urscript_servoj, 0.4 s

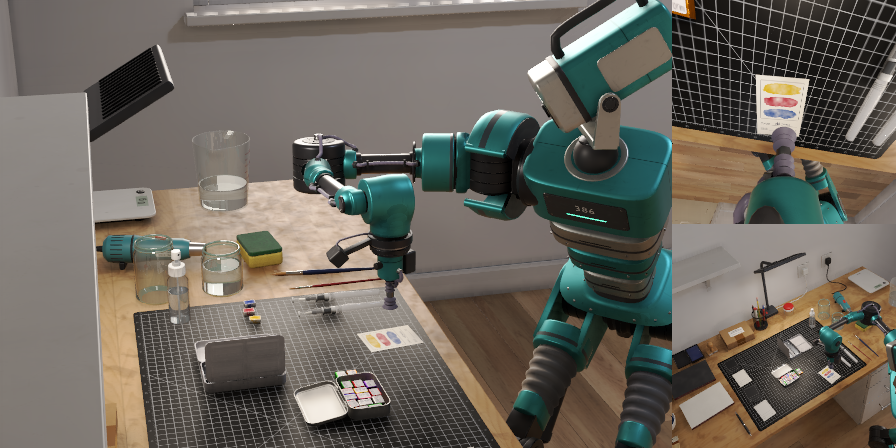R joints 122 64 -80 114 -88 96 69, 396 -217 57, -1 2 -100, -33 -94 -1, 40. Torso joints 255. Camera 1736 526 823, -78 -49 -38, -53 85 0
servoj([2.1345, 1.1170, -1.4010, 1.9823, -1.5322, 1.6809, 1.2064])
rq_move(0)
set_torso([0.255])

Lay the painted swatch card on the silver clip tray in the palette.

servoj([2.1495, 1.0896, -1.4342, 1.9698, -1.5494, 1.6734, 1.3268])
set_torso([0.257])
